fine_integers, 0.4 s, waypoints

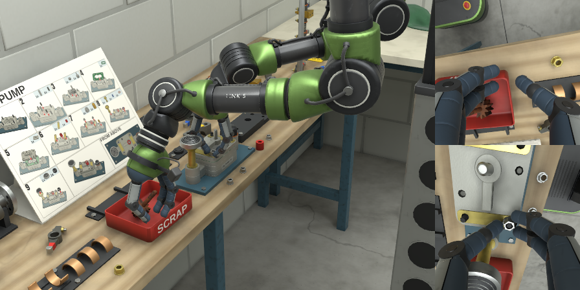R 417 51 882, 0 0 -100, -98 -22 0, 10, tips 0 -14 145, 12 13 147, -12 14 147. L 372 353 892, 0 0 -100, 27 96 0, 20, tips 0 19 145, 12 -18 147, -12 -18 147. Base. Camera -284 1150 1578, 47 -75 -47, -86 -51 -3
41696,5068,88221,-24545,19600,12,1026,0,-1403,14544,1151,1304,14685,-1152,1363,14676,37244,35295,89223,-4258,-31093,1,1997,0,1883,14544,1151,-1848,14705,-1152,-1799,14698,0,0,0

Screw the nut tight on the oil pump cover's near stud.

41697,5065,88224,-24541,19604,12,63,0,-1283,14559,1152,459,14704,-1151,494,14689,37235,35291,89223,-4258,-31092,-5,2008,0,1910,14552,1152,-1836,14710,-1152,-1787,14703,5,-1,-1
